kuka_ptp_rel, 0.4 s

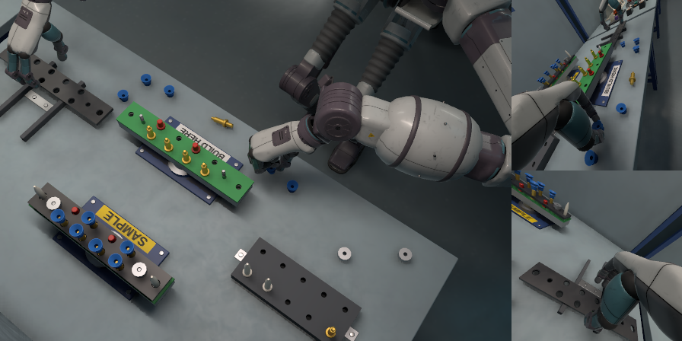R joints 98 65 -44 104 65 -79 28, 791 -415 79, 0 0 -100, 100 5 0, 71, tips 22 12 154, 30 104 155, 6 104 155. L joints 117 61 -74 127 76 -66 24, 648 141 44, 1 1 -100, -73 69 1, 7, tips 22 -39 152, 24 -76 154, 9 -56 79. Torso joints 270. Base. Camera 1088 429 1058, -36 -27 -89, -63 78 2

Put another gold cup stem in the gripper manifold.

R: PTP_REL {A1 0.04, A2 -0.06, A3 -0.02, A4 -0.04, A5 -0.03, A6 -0.04, A7 0.00}
R: GRIP(71.0)
L: PTP_REL {A1 -0.43, A2 -0.01, A3 -0.11, A4 -0.03, A5 -0.43, A6 0.29, A7 -0.01}
L: GRIP(0.0)
